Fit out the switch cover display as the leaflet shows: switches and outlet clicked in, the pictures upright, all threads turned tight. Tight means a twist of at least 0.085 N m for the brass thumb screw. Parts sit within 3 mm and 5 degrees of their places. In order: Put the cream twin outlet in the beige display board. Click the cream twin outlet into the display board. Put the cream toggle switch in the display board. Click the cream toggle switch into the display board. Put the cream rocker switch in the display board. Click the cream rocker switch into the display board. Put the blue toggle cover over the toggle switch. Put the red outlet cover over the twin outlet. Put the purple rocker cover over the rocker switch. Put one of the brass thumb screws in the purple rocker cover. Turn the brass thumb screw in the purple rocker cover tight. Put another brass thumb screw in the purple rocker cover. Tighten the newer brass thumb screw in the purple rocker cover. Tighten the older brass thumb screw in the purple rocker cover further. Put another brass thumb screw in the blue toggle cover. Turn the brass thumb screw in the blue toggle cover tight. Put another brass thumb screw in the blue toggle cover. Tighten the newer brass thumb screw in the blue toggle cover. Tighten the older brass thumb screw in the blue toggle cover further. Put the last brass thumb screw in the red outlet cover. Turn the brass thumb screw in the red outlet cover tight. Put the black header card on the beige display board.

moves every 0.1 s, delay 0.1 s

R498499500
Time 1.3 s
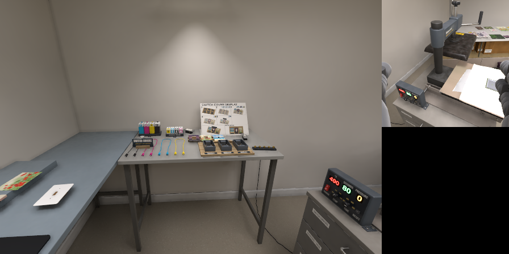C519 R648509313584529545546505411152t500408677i515590678m485590678e617446184 E538518

R498497500
R498494500e503498499
R498490499e503493499
R498486499e503488499
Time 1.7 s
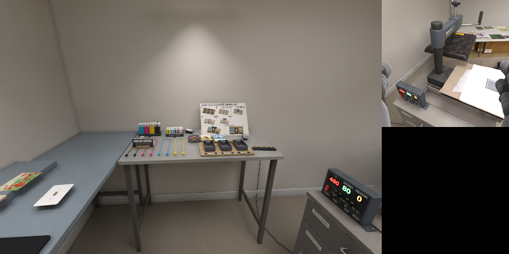C519 R648508313584529545546505411152t500408677i515590678m485590678e617446184 E538518

R498483500e504485500
R498479500e504482500
R498476500e503481499
R498472500e503481496
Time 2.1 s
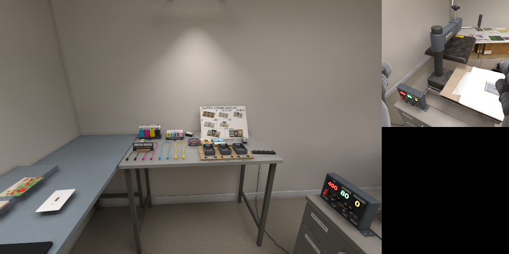C519 R648509313584529545546505411152t500408677i515590678m485590678e617447184 E538518

R498473500e503481497
R498475499e503481498
R498478500e504481499
R498478500e504481499
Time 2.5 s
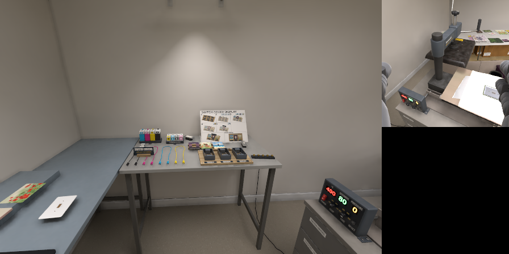C519 R648507313584529545546505411152t500408677i515590678m485590678e617447184 E538518

R498478500e503481499
R498479500e503481499
R498478500e504482499
R497478499e504482499
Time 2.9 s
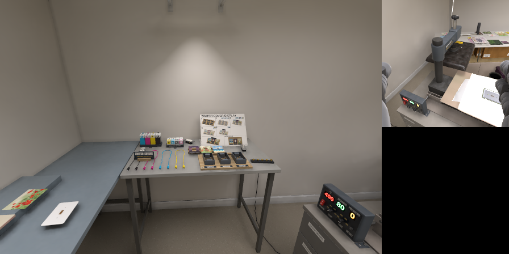C519 R648507313584529545546505411152t500408677i515590678m485590678e617445184 E538518

R498477499e503482498
R498478500e503482499
R498479500e504482500
R498480500e504481500
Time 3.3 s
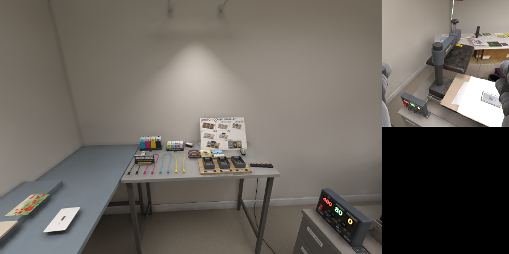C519 R648507313584529545546505411152t500408677i515590678m485590678e617446184 E538518

R498478500e503481499
R497478500e503482499
R497477499e504482498
R498477499e504481498
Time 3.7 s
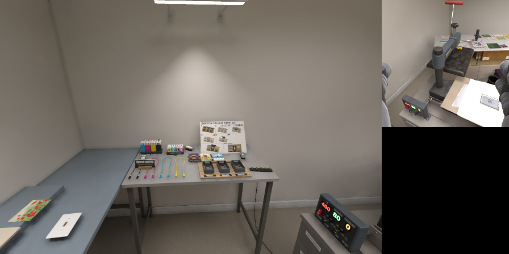C519 R648507313584529545546505411152t500408677i515590678m485590678e616447184 E538518

R498477500e504481499
R498478500e503481499
R498479500e503481499
R498478500e504481499
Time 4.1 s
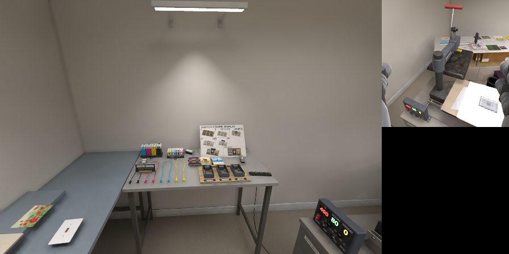C519 R648507313584529545546505411152t500408677i515590678m485590678e616447184 E538518

R497477500e504481499
R497478500e504481499
R498478499e504482499
R498478499e504482498
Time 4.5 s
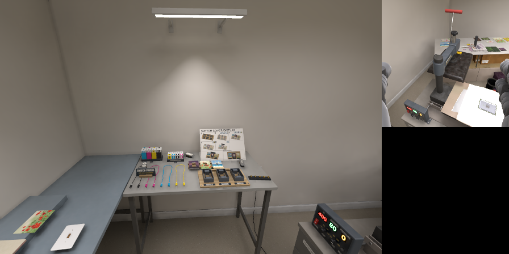C519 R648507313584529545546505411152t500408677i515590678m485590678e616447184 E538518

R498478500e504482499
R497481500e504482500
R497485500e504483502
R498490500e504489501
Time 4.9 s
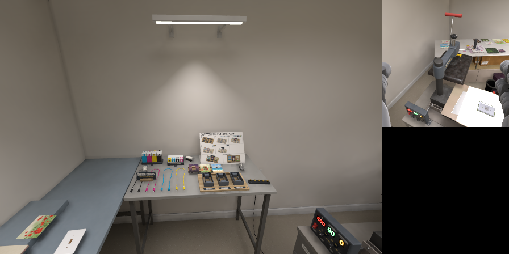C519 R648508313584529545546505411152t500408677i515590678m485590678e616447184 E538518

R498494500e504496499
hold
hold
hold
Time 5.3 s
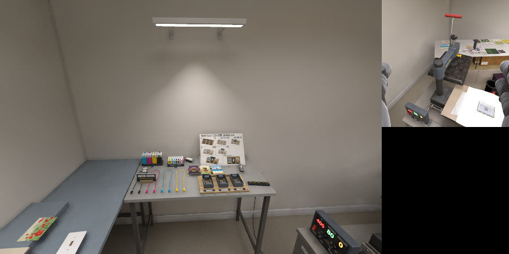C519 R648509313584529545546505411152t500408677i515590678m485590678e617446185 E538518

B501500501
B505501506
B511503513
B517504519
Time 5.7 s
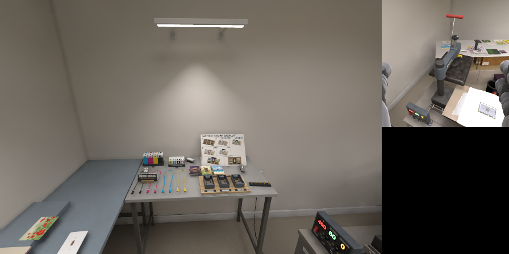C519 R648509314584529545546505411152t500408677i515590678m485590678e617446185 E538518

B522505525
B527506532
B532508538
B536510543
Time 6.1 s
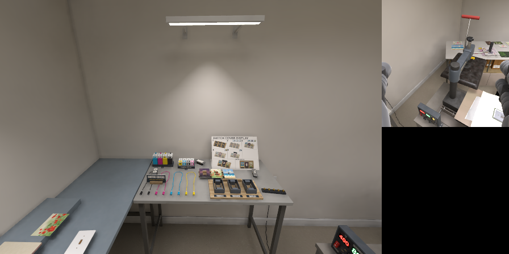C519 R648509314584529545546505411152t500408677i515590678m485590678e615446182 E538518

B540511547
B545511552
B548512556
B551514560
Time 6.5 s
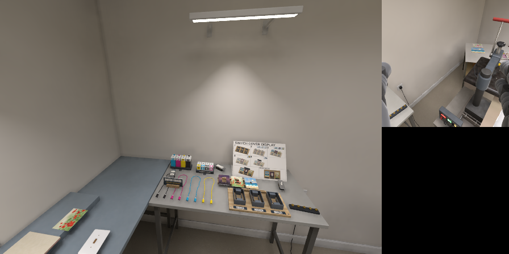C519 R648509314584529545546505411152t500408677i515590678m485590678e615445181 E538518

B553515562
B554515564
B555515565
B556516566
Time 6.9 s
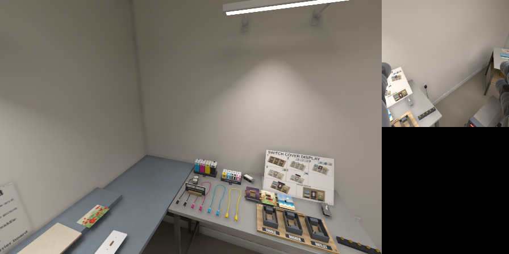C519 R648509314584529545546505411152t500408677i515590678m485590678e613445179 E538518

B556516566
B555515566
B554515564
B553515561
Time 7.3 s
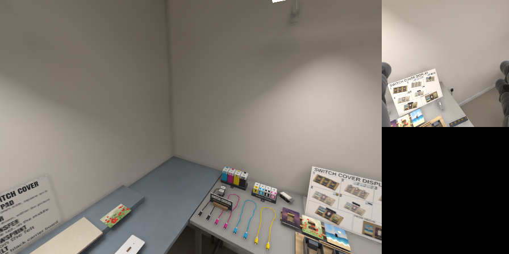C519 R648509314584529545546505411152t500408677i515590678m485590678e613445179 E538518

B551514559
B547512556
B543511552
B540511547
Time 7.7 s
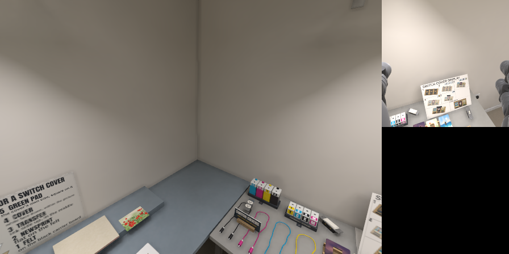C519 R648509313584529545546505411152t500408677i515590678m485590678e614445179 E538518

B536510542
B531508536
B526506531
B521505525
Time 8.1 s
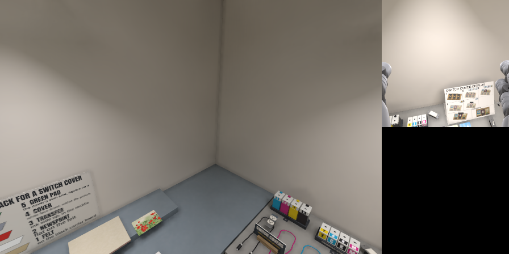C519 R648509313584529545546505411152t500408677i515590678m485590678e616445183 E538518

B516504518
B510502511
hold
hold
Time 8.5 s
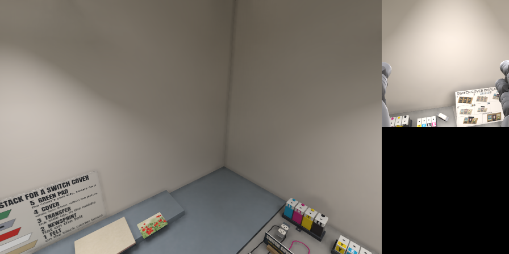C519 R648509313584529545546505411152t500408677i515590678m485590678e616445182 E538518

hold
hold
hold
E499500
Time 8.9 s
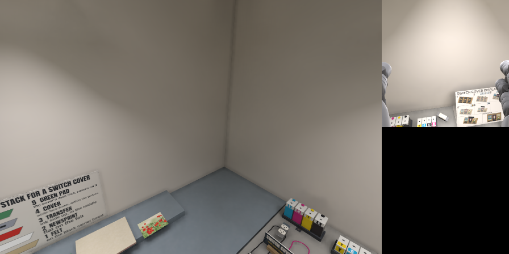C519 R648509313584529545546505411152t500408677i515590678m485590678e617445185 E538518

R498499500 E487505
E462514
E430525
E397536
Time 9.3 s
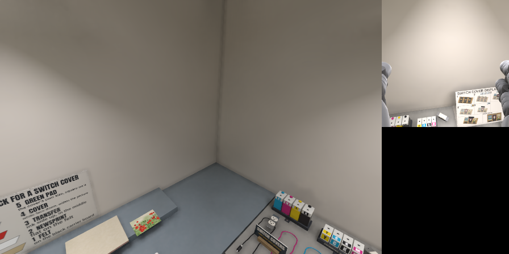C521 R640508326580529552553505416152t500408677i515590678m485590678e620445194 E533520

E372545
E356551
E351553
E358550
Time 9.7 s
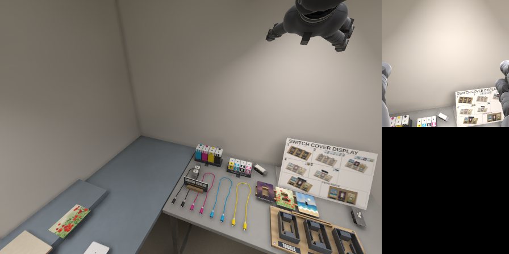C530 R580504379548529583585505448152t500408677i515590678m485590678e621441252 E507529

E375544
E403534
E438522
hold
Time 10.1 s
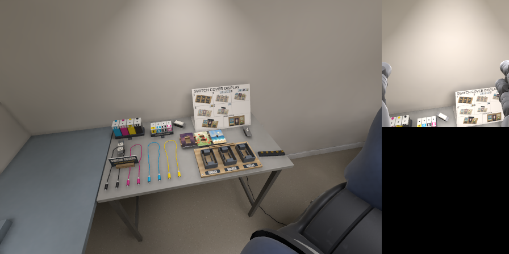C542 R479499399493529595600505506152t500408677i515590678m485590678e584436318 E472542

hold
hold
hold
hold
hold
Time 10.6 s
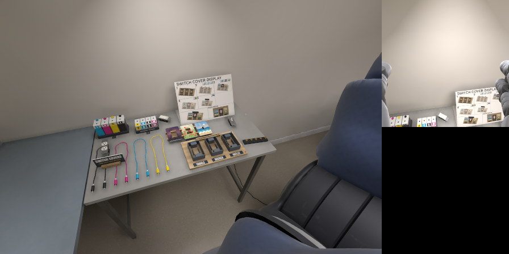C544 R466498397486529595599505513152t500408677i515590678m485590678e577435324 E468543

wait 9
R494508498498500500500t500501500i500499500m500499500e496498498
R487519499496499499500t500510500i500490500m500490500e489498502
R479531499493499498500t500512500i500488500m500488500e482502514
R475540500490498498500t500511500i500489500m500489500e478508523
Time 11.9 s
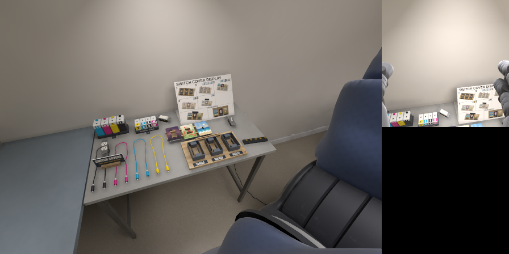C544 R463504398485533593599505514148t500414677i515584679m485584679e573434324 E468543

R472546502489498498500t500508499i500490499m500490499e477510526
R473547502489498498500t500507500i500489500m500489500e476513528
R473546500489497498500t500506500i500489500m500489500e477515529
R473546499489497498500t500506500i500489500m500489500e478516530
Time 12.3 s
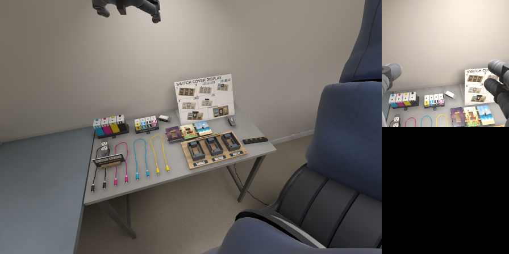C544 R451525399485548586599504515122t500425677i515570678m485570678e562437333 E468543

R472546500489497499500t500507500i500489500m500489500e478519531
R472546501489497499500t500507500i500489500m500489500e479521532
R472546501489497499500t500508500i500489500m500489500e480523532
R472546501489496499500t500509500i500488500m500488500e480525532
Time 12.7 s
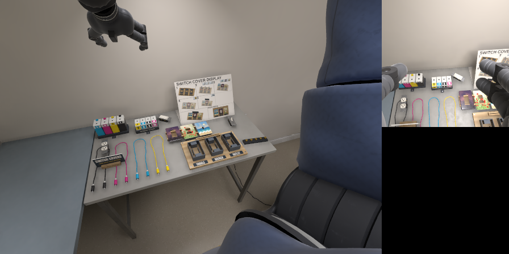C544 R439546400483562577598504518102t500433677i515557678m485557678e550443344 E468543

R473547501489496499500t500509499i500488496m500488496e482527531
R473547501489496500500t500509500i500488491m500488491e482529531
R473547501489496500500t500509500i500488485m500488485e483531531
R472546501489496500500t500509500i500489485m500489485e483532530
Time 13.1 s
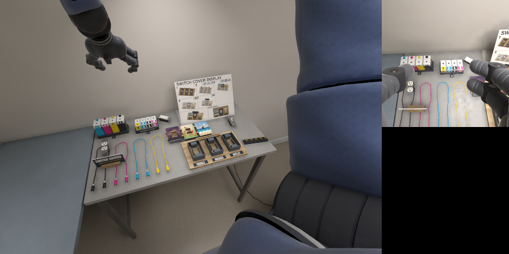C544 R429565400481572566597506522079t500442677i515544675m485544675e540453356 E468543

R472546501489496500500t500511494i500496493m500496493e483534530
R472546501489496500500t500512489i500497496m500497496e484535529
R472546502489496501500t500512485e484536527
R473546502489496501500t500510489i500500499m500500499
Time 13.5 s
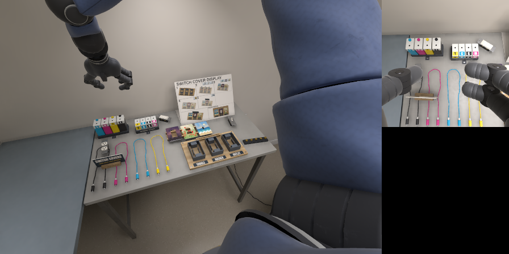C544 R415589401478584551596509526053t500458669i515534661m485534661e530466367 E468543

R473546501489496500500t500510499i500495498m500495498
R472547501490496500500t500497503i500499500m500499500
R471547502490497499500t500499498e473538518
R471547502491497498500t500501495i500499499m500499499e470537515
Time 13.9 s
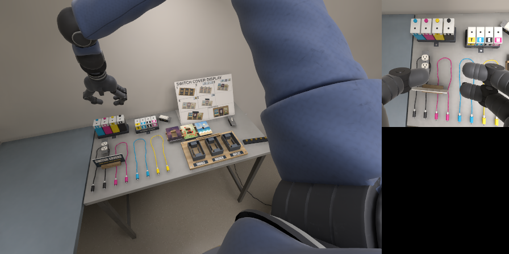C544 R403611402477591535595513529044t500465665i515531660m485531660e521482377 E468543

R470547501491497498500t500511493i500492497m500492497e467539513
R470548501491497497500t500501498i500499499m500499499
R470548502492497496500t500498499i500503501m500503501
R470547502493497495500
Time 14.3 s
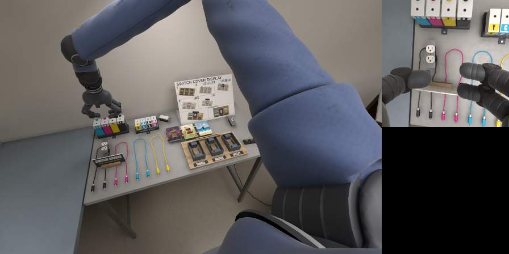C544 R392630403480595523594512531034t500471658i515527658m485527658e506497382 E468543

R470547502493497494500t500498500
R469547502493498493500
R469546502494498493500e447551490
R470545501494498493500e452561490
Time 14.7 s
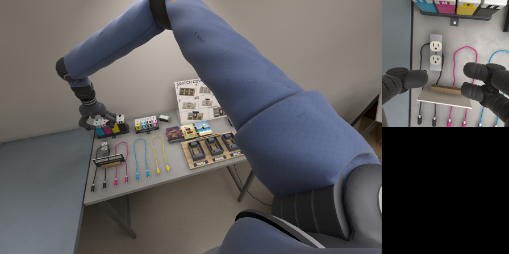C544 R378654405490599509594506533044t500466659i515532660m485532660e486515380 E468543

R476540501495498494500e457557488
R481534501496498495500
R487527500498499497500
R492523498499500499500e480531490
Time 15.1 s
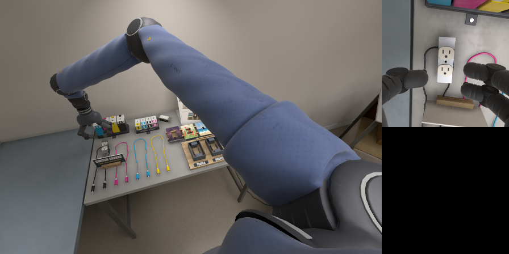C544 R368671405499600501593500536044t500466659i515532660m485532660e468537374 E468543

R496512499500500500500e491522496
hold
hold
hold
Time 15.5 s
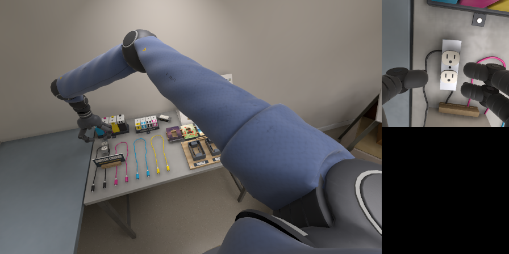C544 R367675406500600500593500536044t500466659i515532660m485532660e463543373 E468543

R500499498
hold
R500499498
R500498497
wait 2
